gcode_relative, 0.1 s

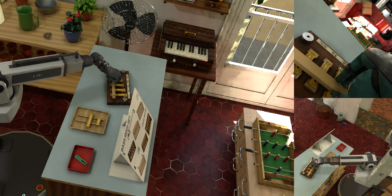R 676 227 73, 0 -2 -100, 100 2 0, 13, tips 15 32 122, 24 60 122, 7 60 123, -8 29 64, -17 31 57. Base. Camera 529 -1178 1584, 17 63 -75, 98 -10 14

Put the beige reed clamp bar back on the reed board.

G91 G1 X-0.5 Y0.0 Z-4.3 A0.0 B0.0 C0.0 S0.4
